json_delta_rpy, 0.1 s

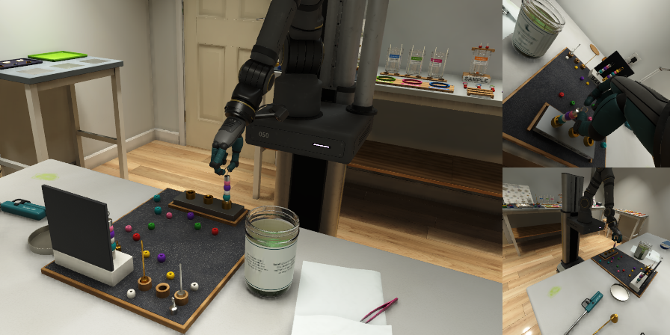R 445 -12 850, 8 -1 -100, 99 -15 8, 6, tips 14 26 91, 15 52 92, 6 37 61. Base. Camera 1128 350 1201, -84 -37 -40, -42 90 4

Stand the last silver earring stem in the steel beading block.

{"arm": {"position": {"x": 13.9, "y": 3.7, "z": 4.2}, "rotation": {"roll": 0.0, "pitch": -0.4, "yaw": -0.3}}}
